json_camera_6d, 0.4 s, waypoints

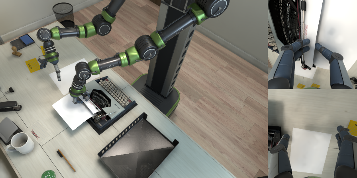R -515 -103 1254, -29 73 62, -80 -54 26, 126, tips 0 -75 145, 12 74 147, -12 74 147. L -298 65 1187, 4 50 86, -72 61 -33, 12, tips 0 15 146, 12 -15 147, -12 -15 147. Camera 1119, 7 -59 -81
{"right": {"position": [-0.515, -0.103, 1.254], "rotation": [-0.527, 0.413, -0.742, -0.798, -0.542, 0.265], "gripper": 0.126, "thumb": [0.000, -0.075, 0.145], "index": [0.012, 0.074, 0.147], "middle": [-0.012, 0.074, 0.147]}, "left": {"position": [-0.298, 0.065, 1.187], "rotation": [0.695, 0.608, -0.384, -0.718, 0.614, -0.326], "gripper": 0.012, "thumb": [0.000, 0.015, 0.146], "index": [0.012, -0.015, 0.147], "middle": [-0.012, -0.015, 0.147]}}

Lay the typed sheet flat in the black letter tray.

{"right": {"position": [-0.515, -0.102, 1.254], "rotation": [-0.528, 0.413, -0.742, -0.797, -0.542, 0.265], "gripper": 0.126, "thumb": [0.000, -0.075, 0.145], "index": [0.012, 0.074, 0.147], "middle": [-0.012, 0.074, 0.147]}, "left": {"position": [-0.291, 0.061, 1.194], "rotation": [0.695, 0.608, -0.384, -0.718, 0.613, -0.329], "gripper": 0.000, "thumb": [0.000, 0.005, 0.146], "index": [0.012, -0.006, 0.147], "middle": [-0.012, -0.005, 0.147]}}
